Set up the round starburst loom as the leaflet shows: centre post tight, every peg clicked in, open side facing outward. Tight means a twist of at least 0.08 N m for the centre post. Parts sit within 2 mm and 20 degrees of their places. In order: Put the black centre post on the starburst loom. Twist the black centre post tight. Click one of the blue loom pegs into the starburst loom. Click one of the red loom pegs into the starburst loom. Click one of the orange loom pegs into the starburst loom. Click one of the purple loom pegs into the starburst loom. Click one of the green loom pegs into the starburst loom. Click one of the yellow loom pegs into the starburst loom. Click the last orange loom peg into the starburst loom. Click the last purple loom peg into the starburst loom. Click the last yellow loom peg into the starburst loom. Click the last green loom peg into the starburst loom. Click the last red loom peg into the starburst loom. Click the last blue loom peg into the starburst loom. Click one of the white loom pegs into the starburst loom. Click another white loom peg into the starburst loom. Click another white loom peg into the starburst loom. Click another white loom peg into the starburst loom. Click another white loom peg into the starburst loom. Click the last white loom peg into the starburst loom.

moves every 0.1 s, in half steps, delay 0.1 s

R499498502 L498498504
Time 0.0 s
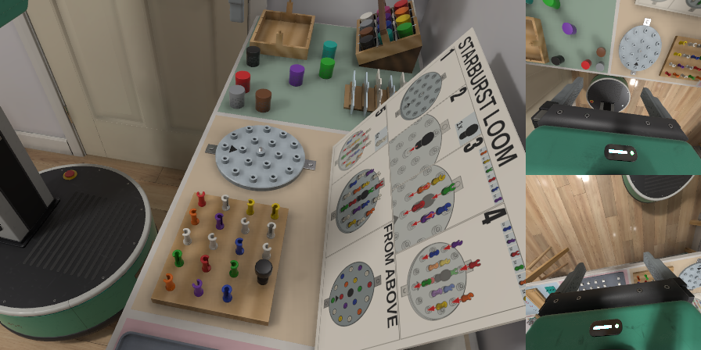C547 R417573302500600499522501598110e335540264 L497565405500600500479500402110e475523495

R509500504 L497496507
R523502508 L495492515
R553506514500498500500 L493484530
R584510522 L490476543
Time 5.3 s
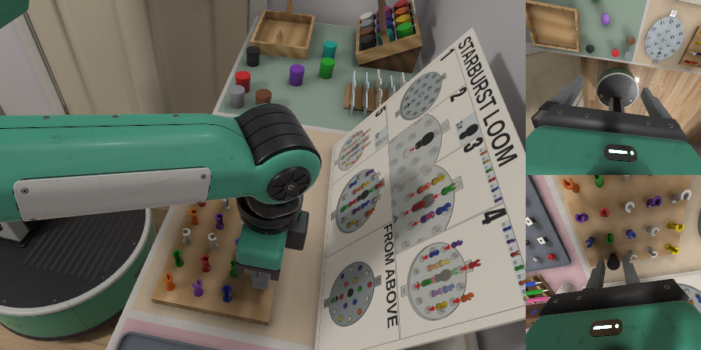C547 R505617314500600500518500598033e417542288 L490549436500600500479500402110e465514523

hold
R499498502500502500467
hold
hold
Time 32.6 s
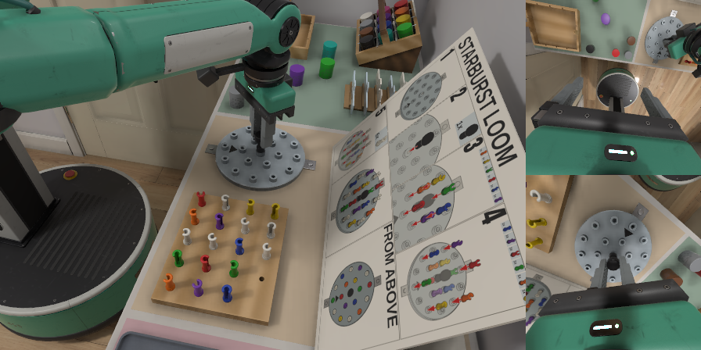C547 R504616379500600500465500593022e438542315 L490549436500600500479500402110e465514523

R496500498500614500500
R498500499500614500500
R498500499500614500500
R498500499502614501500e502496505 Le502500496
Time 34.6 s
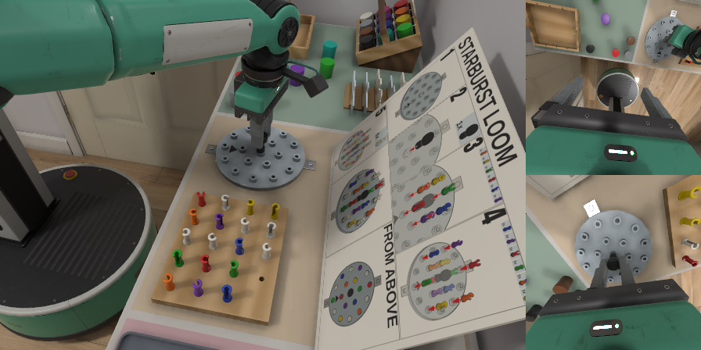C547 R504616379500600500449500414022e438538316 L489549436500600500478500402110e465514523

R501500498500612500500
R501500498500614500500
R499500497500614500500
R499500497500614500500e505492509
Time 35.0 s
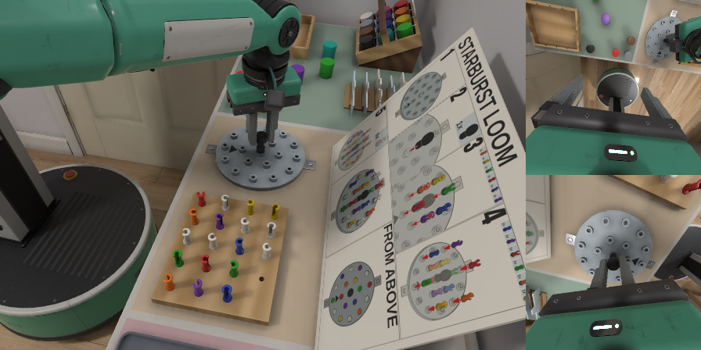C547 R504616379500600500401500489022e439536317 L490549436500600500479500402110e465514523

R499500497500606500500
R499500497498568499500
hold
hold
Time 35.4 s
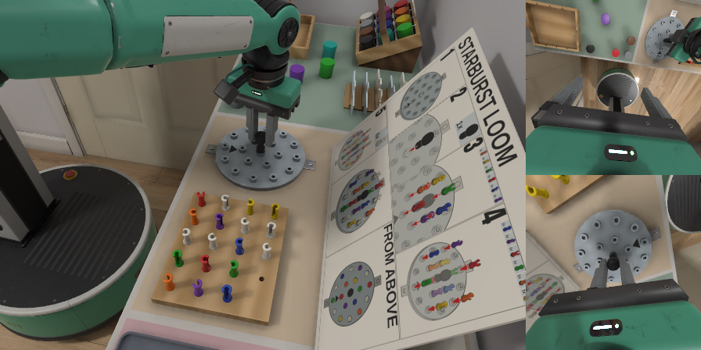C547 R504616379500600500412500548022e439534317 L490549436500600500479500402110e465514523

R499500497500500500500
R499500497500500500510
R499500497500500500507
hold
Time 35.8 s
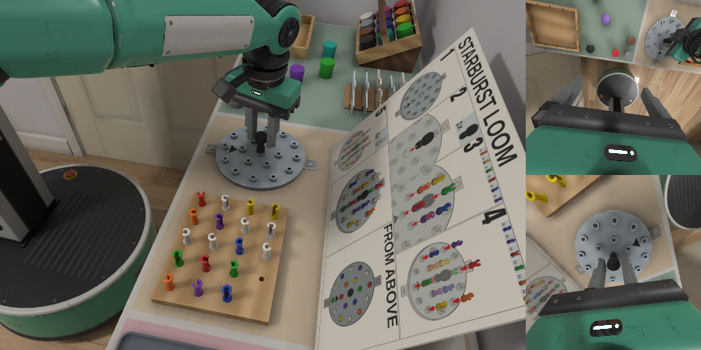C547 R504617378500600500412500548032e439534317 L490549436500600500479500402110e465514523

hold
R497498501500492500500
R497498501500454500500
R497498501500414500500
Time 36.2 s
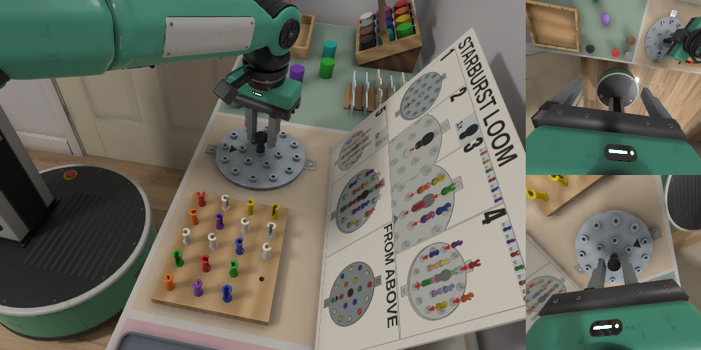C547 R504617378500600500407500536029e439535317 L490549436500600500479500402110e465514523

R496498498501394498500
R498498499501390498500
R498498499498392499500
R497498501498390499500e504506506
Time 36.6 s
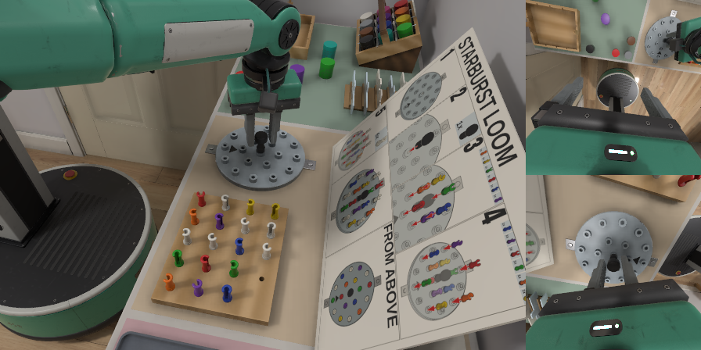C547 R504617378500600500409500459029e439537316 L490549436500600500479500402110e465514523

R497498501500390500500
R498498499500390500500
R498498499501390498500
R498498499501390498500
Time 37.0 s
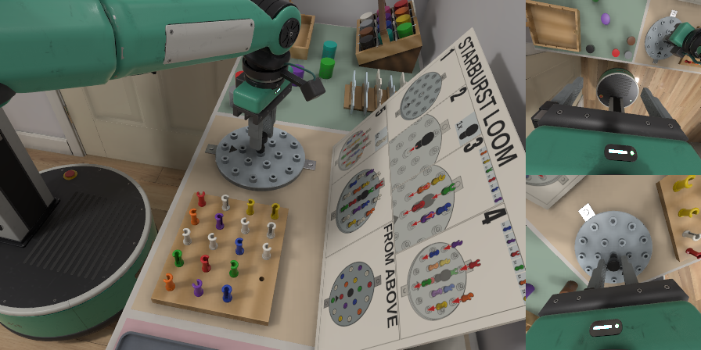C547 R504617378500600500466500406029e438538316 L490549436500600500479500402110e465514523

R498498499500390500500
R498498499500390500500e504504506
R497498501500390500500
R497498501501390498500
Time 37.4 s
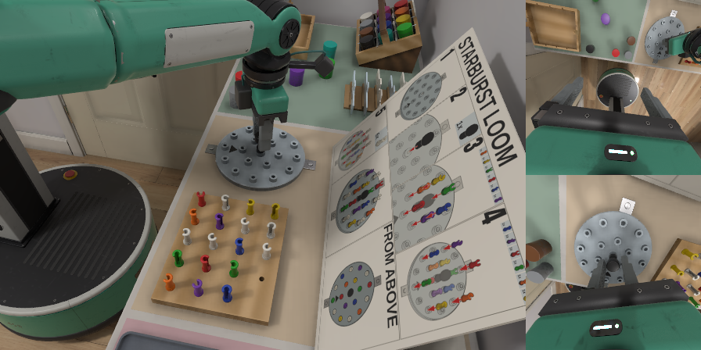C547 R504617378500600500545500411029e438539316 L490549436500600500479500402110e465514523

R498498499501392498500
R496498498500398500489
R498498499500434500500
R498498499500476500500
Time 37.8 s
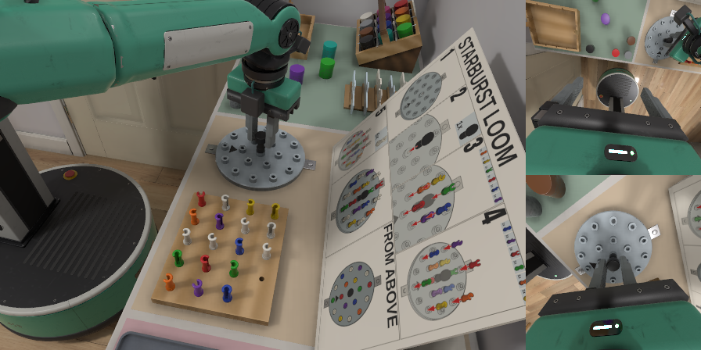C547 R504617378500600500591500458023e438540315 L490549436500600500479500402110e465514523

hold
hold
R498498499500500500494
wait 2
R498498499500542500500
R498498499500584500500
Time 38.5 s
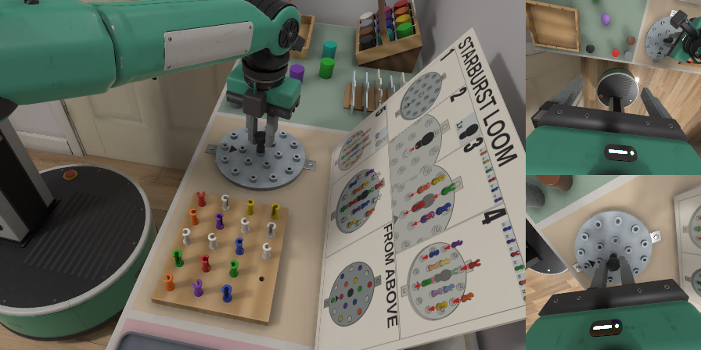C547 R504617378500600500587500450022e438540315 L490549436500600500479500402110e465514523

R498500499500604500500e502492505
R498500499500604500500
R498500499500604500500
R500500500500604500500
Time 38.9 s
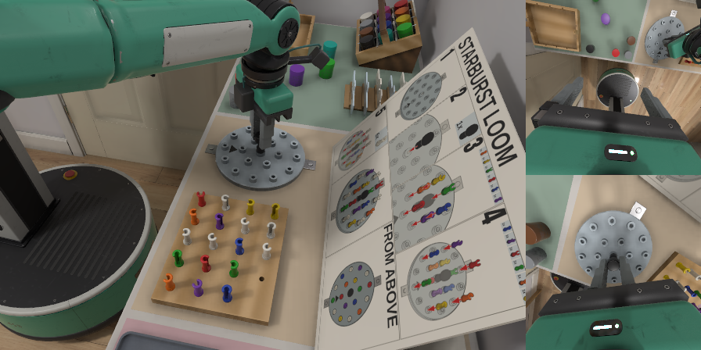C547 R504617378500600500538500407022e438539316 L489549436500600500479500402110e465514523

R500500500500604500500
R500500500500604500500
R498500499500604500500
R499500497500602500500
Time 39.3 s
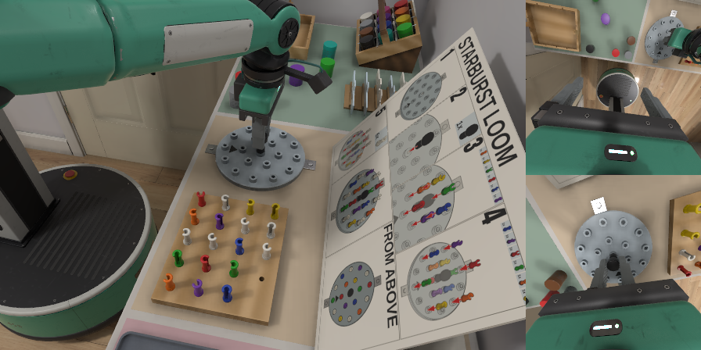C547 R504617378500600500455500411022e438538316 L490549436500600500479500402110e465514523

R499500497500594500500
R499498497500584500500e502492505
R499498497500580500500
R498498499500580500500
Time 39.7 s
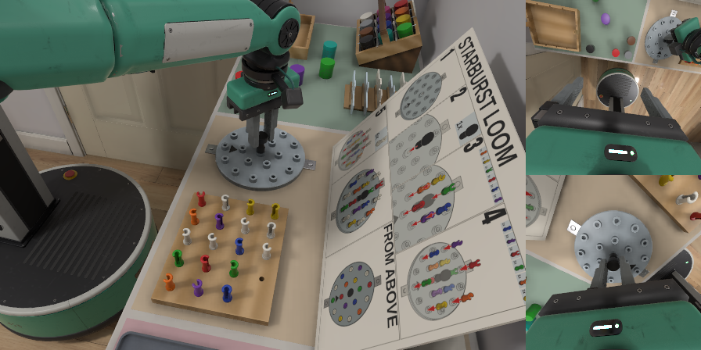C547 R504617378500600500410500456022e439536317 L490549436500600500479500402110e465514523

R498498499500580500500
R498498499500574500500
R498498499500546500500
R500498500500520500500
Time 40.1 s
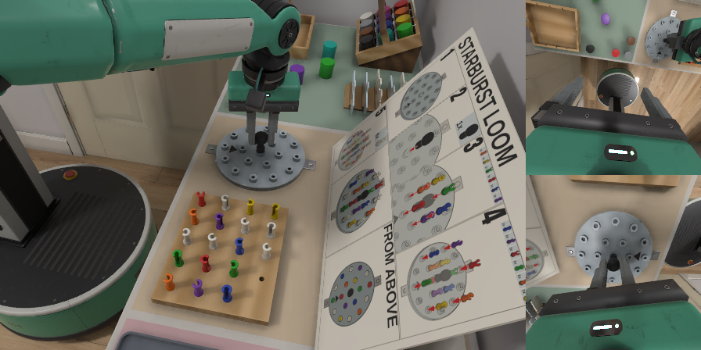C547 R504617378500600500400500502023e439536317 L490549436500600500479500402110e465514523

hold
hold
R500498500501500498510
hold
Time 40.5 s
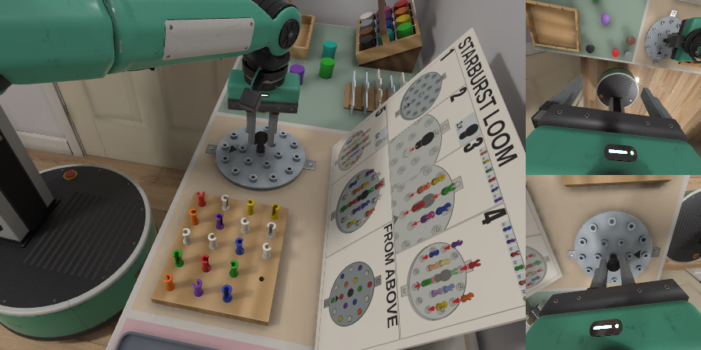C547 R504617378499600500400499504022e439536317 L490549436500600500479500402110e465514523

hold
hold
R496496500
R496484500
R497468497
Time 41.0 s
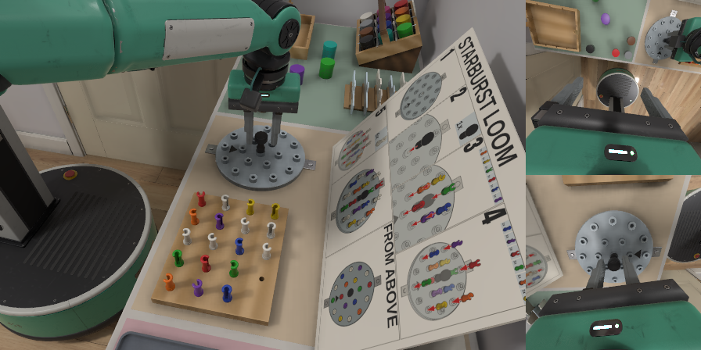C547 R504616378500600500400500504032e438535316 L490549436500600500479500402110e465514523

R494462478500502500500
R491466457
R485478421500504500500
R482488392500504500490
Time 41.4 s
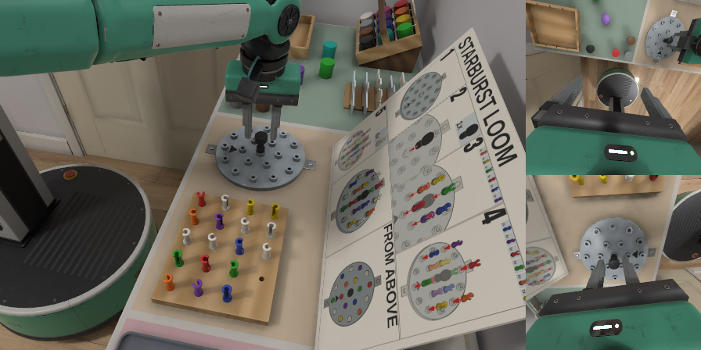C547 R503609372500600500400500505032e434531309 L490549436500600500479500402110e465514523

R478496377
R478496372500504500500
R480498373e446498439
R480498373500504500500
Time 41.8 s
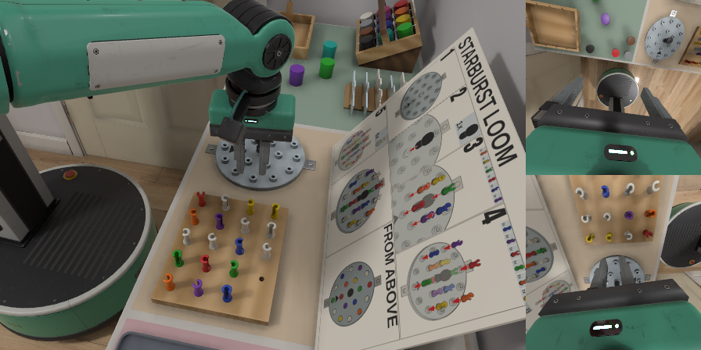C547 R499609346500600500400500509022e422531294 L490549436500600500479500402110e465514523

R479498375
R477502374499504502500
R480510382
R483518399498502499500
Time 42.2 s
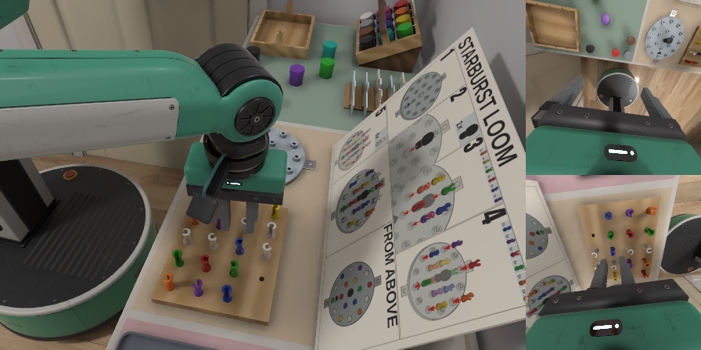C547 R495609319500600500401500511022e410533283 L489549436500600500479500402110e465514523

R488526433498502499500
R493526466
R498516490
hold
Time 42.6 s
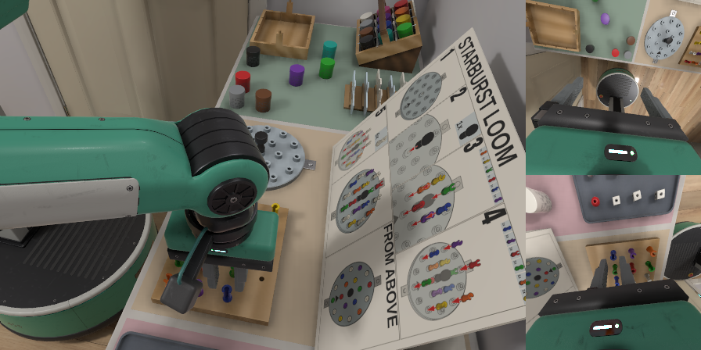C547 R493615307500600500401500512022e407536280 L489549436500600500479500402110e465514523

hold
hold
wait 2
R500498504
hold
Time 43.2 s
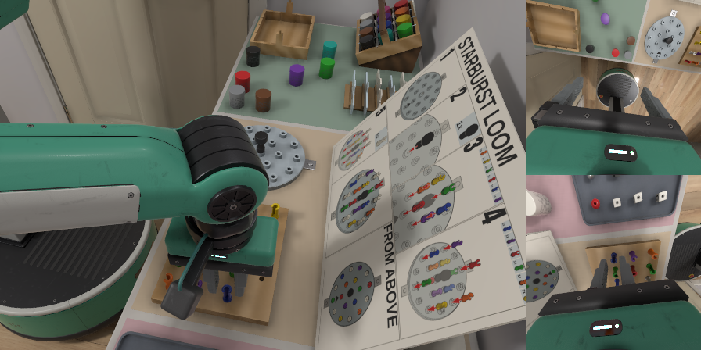C547 R493615307500600500401500512022e407536281 L490549436500600500479500402110e465514523

hold
hold
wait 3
R497506503
R495516502
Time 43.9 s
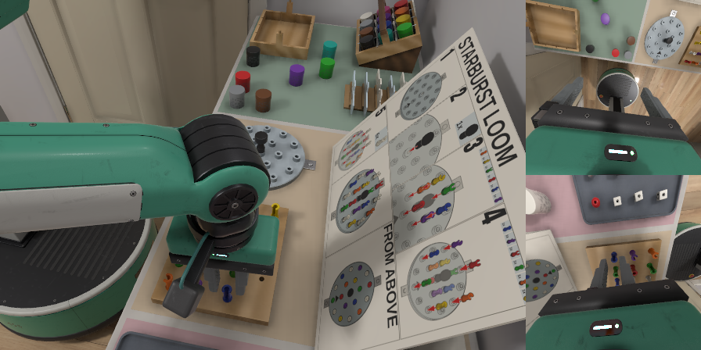C547 R493615307500600500401500512022e407536281 L490549436500600500479500402110e465514523

R496524500
R497528501e508508506
R497524501
R499514502
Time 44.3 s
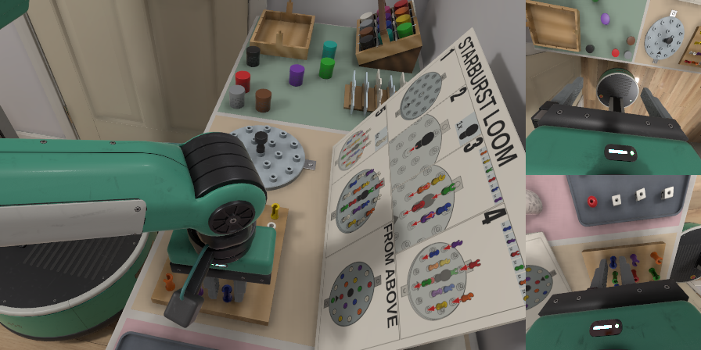C547 R493621307500600500401500512022e408538281 L490549436500600500479500402110e465514523

hold
hold
R497498501500502500478
hold
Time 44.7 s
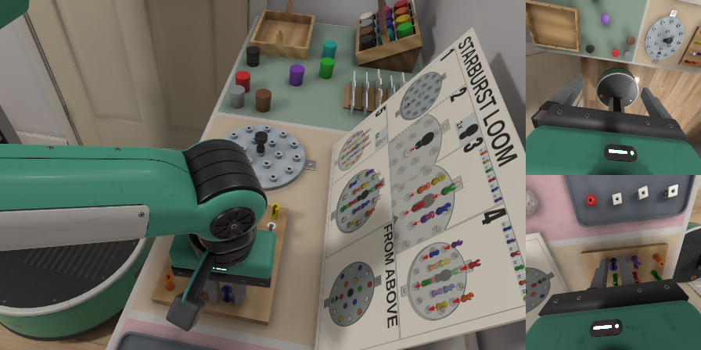C547 R493622307500600500401500512021e408538281 L490549436500600500479500402110e465514523

hold
hold
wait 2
R497482501
R499464502500498500500
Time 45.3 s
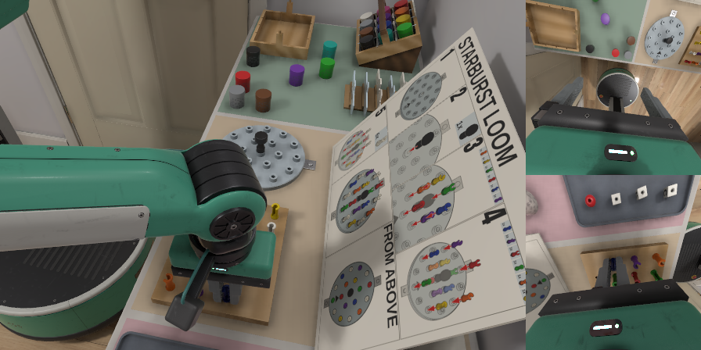C547 R493622307500600500401500513011e408538281 L490549436500600500479500402110e465514523

R499444506501492498500
R501440518500486500500
R508452547500484500500
R515474581500480500500
